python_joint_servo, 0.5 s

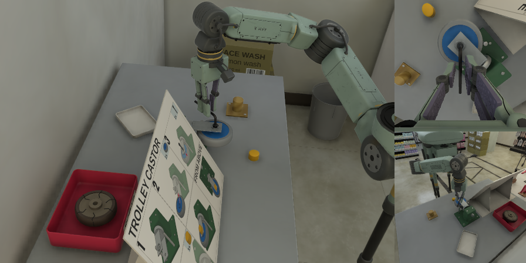R joints 67 108 -71 96 -66 106 -101, 682 -123 968, -3 4 -100, 69 72 1, 17. Torso joints 563. Base. Camera 582 824 1653, 10 -77 -63, -99 -16 3
arm.servo_j([1.172, 1.887, -1.247, 1.669, -1.157, 1.849, -1.762])
arm.gripper.move(0.017)
torso.move(0.563)
base.move(0.000, 0.000, 0.000)

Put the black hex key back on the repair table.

arm.servo_j([1.174, 1.880, -1.253, 1.679, -1.164, 1.842, -1.760])
arm.gripper.move(0.000)
